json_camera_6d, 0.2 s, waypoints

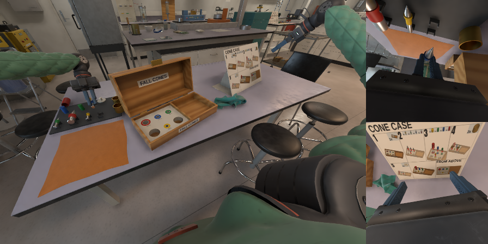R 564 -447 728, -42 24 87, 69 -55 48, 110. L -466 -100 628, 29 95 6, 90 -30 31, 15. Base. Head -29 43. Camera 463, 0 -73 -68
{"right": {"position": [0.564, -0.447, 0.728], "rotation": [-0.593, -0.803, -0.063, 0.686, -0.545, 0.482], "gripper": 0.110}, "left": {"position": [-0.466, -0.100, 0.628], "rotation": [-0.316, 0.039, 0.948, 0.902, -0.296, 0.313], "gripper": 0.015}, "base": [0.000, 0.000, 0.000], "head": [-0.501, 0.744]}

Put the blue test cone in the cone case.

{"right": {"position": [0.564, -0.447, 0.728], "rotation": [-0.593, -0.802, -0.064, 0.686, -0.546, 0.481], "gripper": 0.110}, "left": {"position": [-0.453, -0.088, 0.608], "rotation": [-0.355, -0.069, 0.932, 0.899, -0.300, 0.320], "gripper": 0.000}, "base": [0.000, 0.000, 0.000], "head": [-0.501, 0.744]}
